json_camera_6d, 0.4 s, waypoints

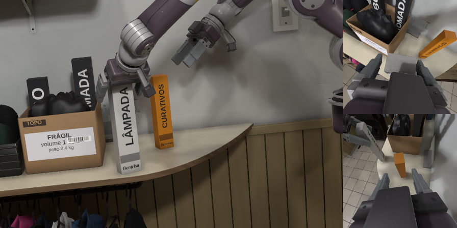R 32 -155 1647, -63 76 -16, -42 -16 89, 64. L -131 -54 1440, -27 51 82, 90 -18 40, 94. Camera 449, -9 -97 -21
{"right": {"position": [0.032, -0.155, 1.647], "rotation": [-0.650, -0.634, -0.419, -0.420, -0.160, 0.893], "gripper": 0.064}, "left": {"position": [-0.131, -0.054, 1.440], "rotation": [-0.351, -0.840, 0.413, 0.898, -0.177, 0.403], "gripper": 0.094}}

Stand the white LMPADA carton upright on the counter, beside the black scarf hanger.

{"right": {"position": [0.032, -0.155, 1.647], "rotation": [-0.650, -0.634, -0.419, -0.420, -0.160, 0.893], "gripper": 0.064}, "left": {"position": [-0.131, -0.054, 1.440], "rotation": [-0.351, -0.841, 0.413, 0.898, -0.177, 0.403], "gripper": 0.066}}
